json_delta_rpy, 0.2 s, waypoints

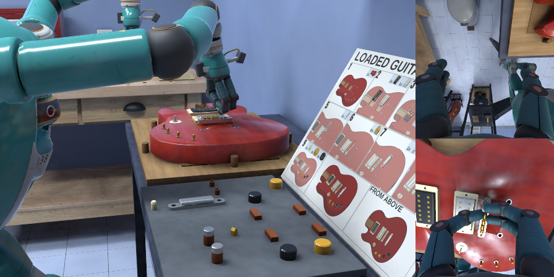R 557 66 935, 21 6 -98, 30 -95 1, 1, tips 0 -10 130, 12 6 130, -12 9 131. L 341 417 1026, 1 0 -100, 0 -100 0, 126, tips 0 75 145, 12 -74 147, -12 -74 147. Base. Camera 366 -1059 1209, 13 95 -29, 99 -13 0

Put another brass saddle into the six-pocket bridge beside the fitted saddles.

{"right": {"position": {"x": -0.1, "y": -1.0, "z": -4.0}, "thumb": {"thumb_x": 0.0, "thumb_y": 1.6, "thumb_z": -0.9}, "index": {"index_x": 0.0, "index_y": -0.2, "index_z": -0.1}, "middle": {"middle_x": 0.0, "middle_y": -2.1, "middle_z": -1.3}}, "left": {"position": {"x": 0.7, "y": -0.8, "z": 0.0}, "rotation": {"roll": -0.1, "pitch": 0.3, "yaw": 0.0}}, "base": {"forward": 0.0, "left": -0.2, "turn_left": 0.0}}
